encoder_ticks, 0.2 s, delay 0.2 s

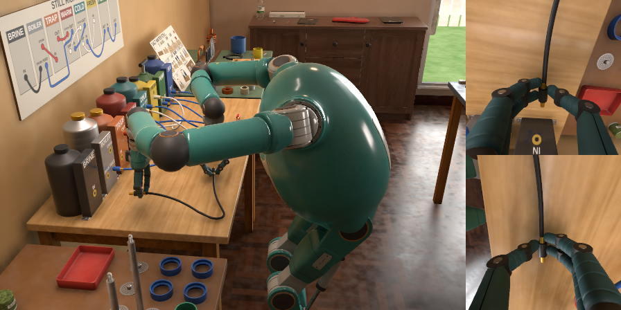R joints 98 46 -79 134 77 -90 102, 321 -65 31, 5 -4 -100, 99 13 4, 7, tips 0 -15 145, 12 8 147, -12 11 146. L joints 103 59 -76 102 86 -85 -22, 518 150 73, 6 5 -100, -2 100 5, 8, tips 0 14 144, 12 -10 146, -12 -13 146. Torso joints 406. Base. Camera 137 1363 821, 7 -89 -45, -100 -7 -2
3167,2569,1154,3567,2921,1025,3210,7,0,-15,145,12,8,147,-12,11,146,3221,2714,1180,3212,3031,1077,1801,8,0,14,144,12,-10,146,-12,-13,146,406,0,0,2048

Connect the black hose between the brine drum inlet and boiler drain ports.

3236,2561,1197,3444,2997,1032,2836,0,0,11,132,12,-12,137,-12,-9,137,3221,2702,1183,3169,3030,1082,1753,0,0,-8,133,12,8,137,-12,4,138,406,0,0,2048
